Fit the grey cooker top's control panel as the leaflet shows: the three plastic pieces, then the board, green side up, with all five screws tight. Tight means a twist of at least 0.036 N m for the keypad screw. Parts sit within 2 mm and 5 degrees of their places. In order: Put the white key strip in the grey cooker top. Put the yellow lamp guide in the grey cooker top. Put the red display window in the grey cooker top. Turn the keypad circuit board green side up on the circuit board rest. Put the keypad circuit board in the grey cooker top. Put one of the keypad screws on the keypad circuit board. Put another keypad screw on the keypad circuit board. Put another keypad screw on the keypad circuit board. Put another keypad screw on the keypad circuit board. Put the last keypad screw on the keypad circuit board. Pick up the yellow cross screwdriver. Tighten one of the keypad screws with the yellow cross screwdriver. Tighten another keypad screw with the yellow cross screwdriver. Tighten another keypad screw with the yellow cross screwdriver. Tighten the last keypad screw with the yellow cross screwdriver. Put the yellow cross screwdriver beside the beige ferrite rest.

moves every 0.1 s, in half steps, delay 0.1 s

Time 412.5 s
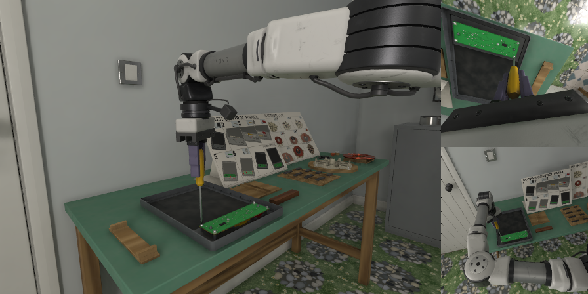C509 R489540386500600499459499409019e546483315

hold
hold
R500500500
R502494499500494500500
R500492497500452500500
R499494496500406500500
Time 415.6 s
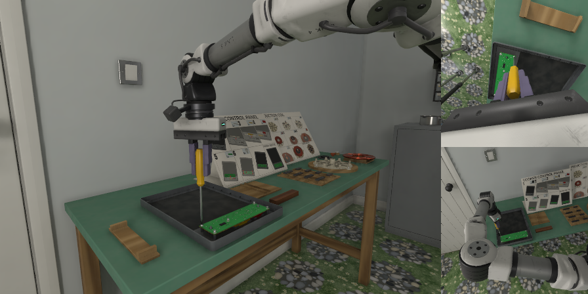C509 R491540386500600500411500546019e549466317

R502506496500628500500
R501506494500628500500
R501506494500628500500
R500506493501628502500
R500506493503628500500
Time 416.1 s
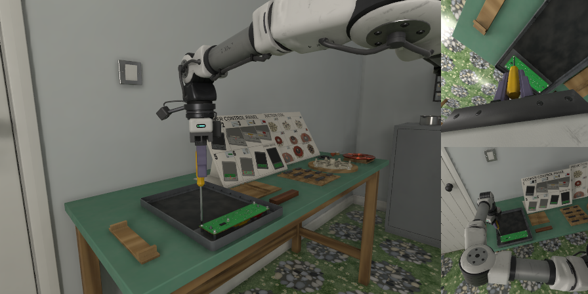C509 R492540386500600499503501600019e548472315

R498506494500628500500
R496506495500628500500
R495506496500628500500
R495506496501628502500
R494506499501628502500
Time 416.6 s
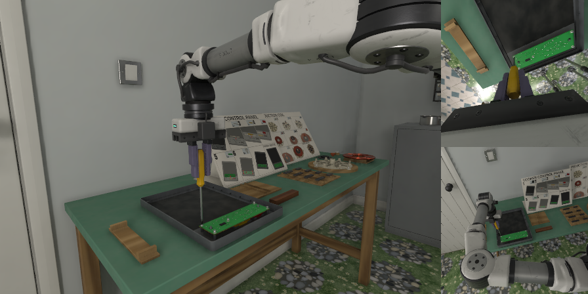C509 R491540384501600500591499541019e548477314

R494506499501628502500
R494506502500628500500
R495506504501628502500
R495506504501628502500
R497506502501628502500
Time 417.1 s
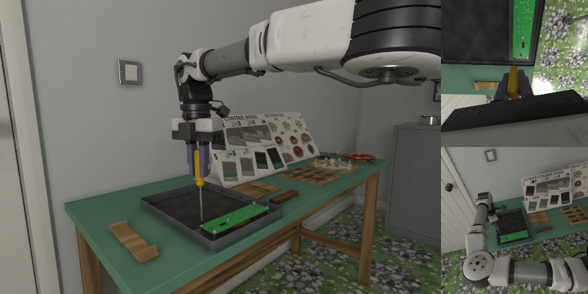C509 R490540385501600499576499436019e547480314

R498506504501628502500
R499506506501628502500
R499506506500628500500
R501506504500618500500
R501506502502578499500
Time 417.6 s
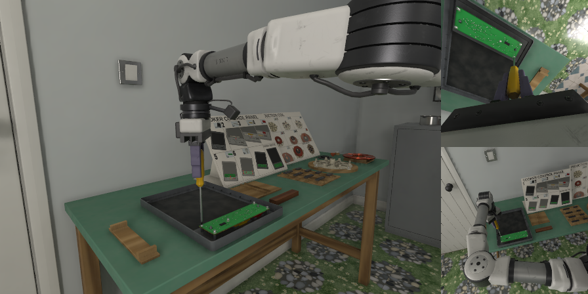C509 R489540386500600499476499403019e546483315

hold
R500506500500508500500
R500506500500502500500
R500506500500502500500
R500500500500508500500
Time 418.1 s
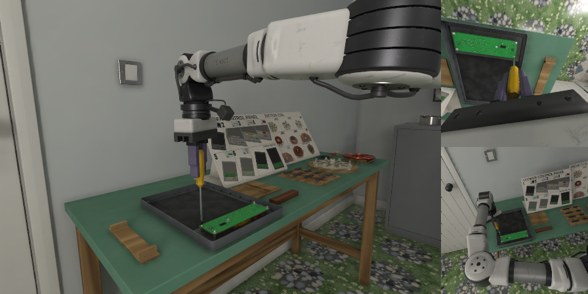C509 R490540386500600499454499411019e546484315

R500494500
R499492498500466500500
R500494497500416500500
R499498496500388500500
R499500496502384499500
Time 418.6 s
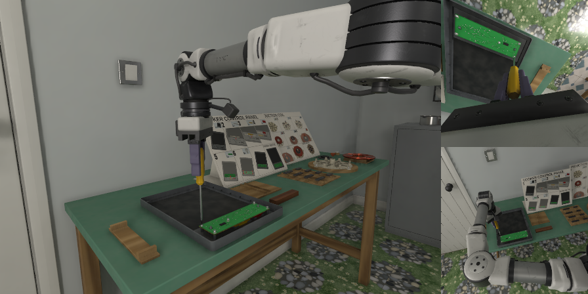C509 R490539386500600499487499401019e546483315

R501500494500382497500
R501500494499382498500
R502500496499384498500
R503500498500384500500
R505500496500382500500
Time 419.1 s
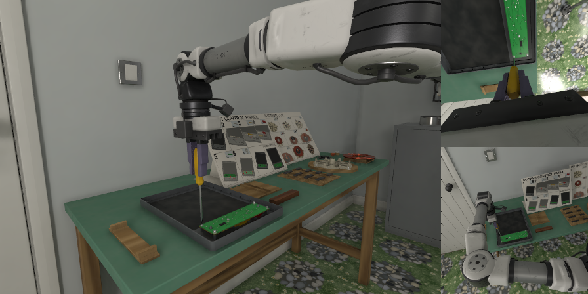C509 R490539385501600499579499439019e547480314

R506500498500382500500
R506500501500384500500e502492499
R504500502499384498500
R504500502499382498500
R504500502500382500500
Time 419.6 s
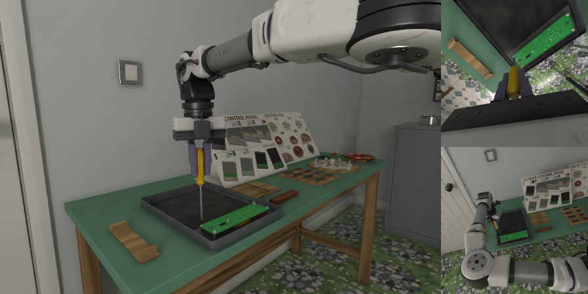C509 R491539384501600500593499538019e548477314

R504500502500382500500
R502500503500382500500
R502500506500382500500
R502500506500390500500
R500500503500430500500
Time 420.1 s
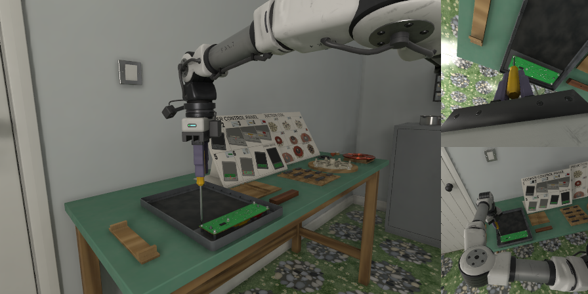C509 R492539385500600500513500599019e548472314

R500504500
R500508500500496500500
R500508500500506500500
R499506498500546500500
R499506496500588500500
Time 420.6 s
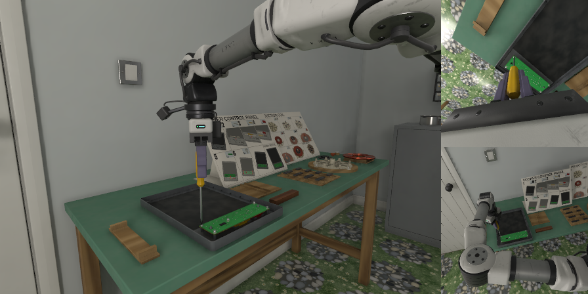C509 R492540385500600500497500600019e549470315

R499506496500612500500
R498506497500616500500
R496506495500618500500
R495506496500618500500
R495506496500616500500
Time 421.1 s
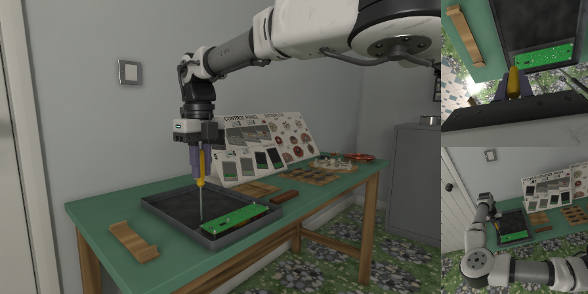C509 R491540385500600500581500558019e548475314

R496506498500616500500
R494506499500618500500
R496506501500618500500
R496510501500610500500
R497512502501602502500
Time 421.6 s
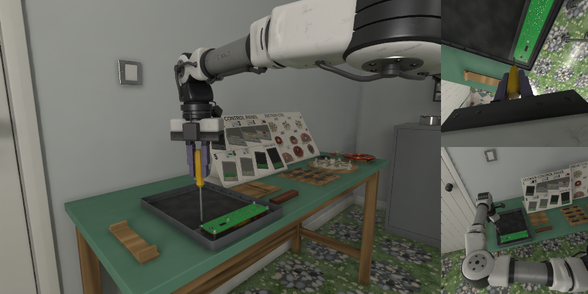C509 R490540385501600500592499461019e547479314

R497514502501592502500
R497516502500584500500
R498516501500572500500
R498516501500560500500
R498516501500548500500
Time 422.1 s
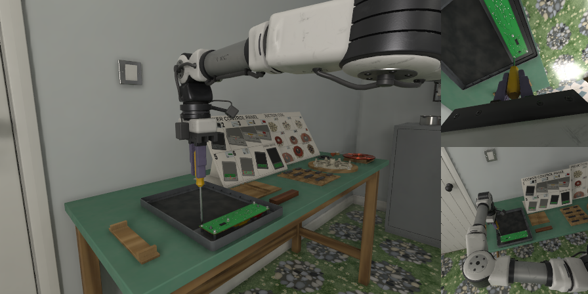C509 R490540385500600500543500410019e546481314

R498516501500540500500
R500516500500532500500
R500516500500526500500
R500516500500522500500
R499516498500518500500
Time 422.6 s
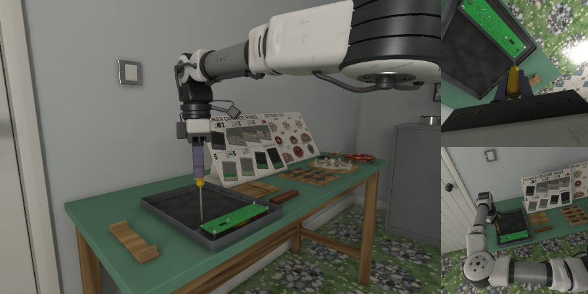C509 R490540386500600500514500401019e546482315

hold
R499516498499504498500
hold
hold
hold
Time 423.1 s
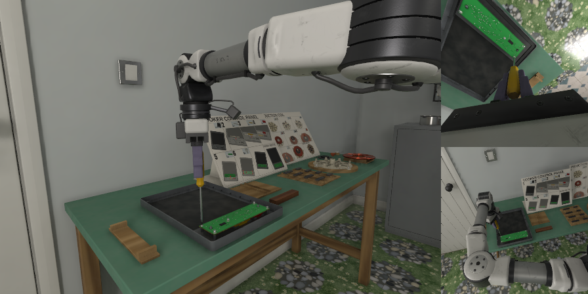C509 R489540386500600500508500400019e546482315

R500516500500524500500
R500514500500544500500
R498500501
R500484500499498498500
R500476500499454498500
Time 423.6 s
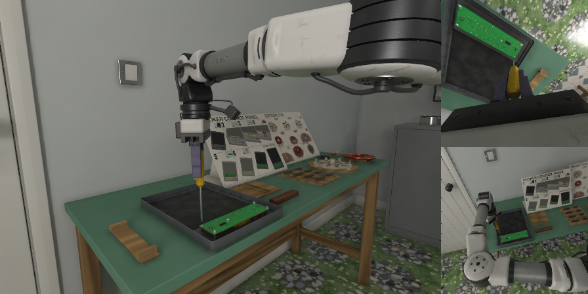C509 R489540386500600500490500400019e546482315

R500480497500418500500
R502492496500394500500
R502498493500386500500
R504498492499382498500
R507500492499382498500
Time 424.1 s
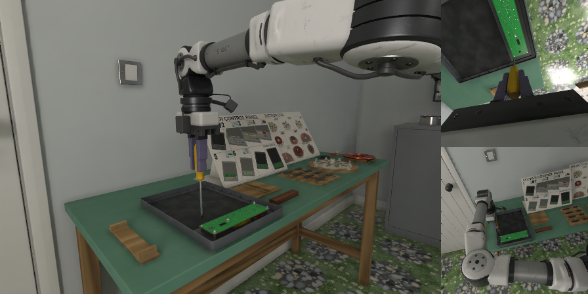C509 R490536385500600499565500424019e547478314

R510500493500382500500
R511500492500382500500
R511500492500382500500e509492489
R511500492500382500500e511490487
R511500492500382500500
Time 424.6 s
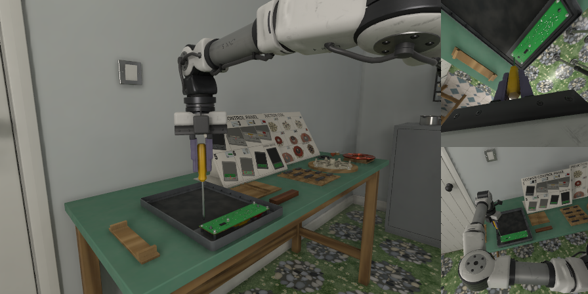C509 R492536383500600500598500519019e549474312

R511498492500382497500
R512500493500382497500
R510500493499380498500
R510500493498380501500
R508500494500382500500
